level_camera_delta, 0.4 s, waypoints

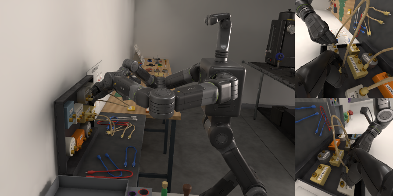R -217 417 1397, -72 69 3, -3 0 -100, 0, tips 17 37 105, 19 55 108, 7 45 63, -10 43 56, -22 42 51. L -261 424 1272, -71 70 3, -4 0 -100, 0, tips 19 -40 103, 20 -55 105, 6 -45 63, -11 -43 56, -22 -42 51. Base. Camera 1513, 1 29 96, 100 -4 0

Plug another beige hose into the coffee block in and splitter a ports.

R499500499t502507497i502493496m500499501r500500500l501499501 L489496497501499501500t502482491i503518491m500500500r500500500l500500500 B500500500
